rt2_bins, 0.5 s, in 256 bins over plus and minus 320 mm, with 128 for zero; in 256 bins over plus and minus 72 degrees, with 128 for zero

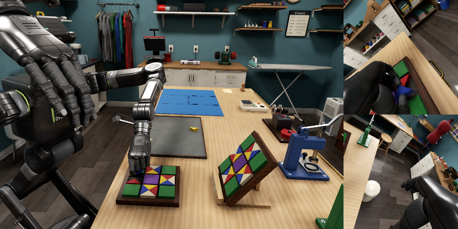R 556 -399 417, 0 0 -100, 100 0 0, 96, tips 15 -12 123, 21 106 124, 4 106 125, -13 107 122, -28 104 102. L 461 -59 47, 2 -4 -100, -37 93 -4, 11, tips 18 -27 107, 18 -64 109, 6 -43 69, -10 -41 61, -21 -40 56. Camera 854 -631 540, -38 85 -36, 91 41 2

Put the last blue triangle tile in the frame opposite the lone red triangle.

0 128 128 128 128 128 128 0 128 128 128 128 128 128 128 128 128 128 128 128 128 128 128 128 128 124 128 128 126 234 128 128 128 128 128 128 128 128 128 128 128 128 128 128 128
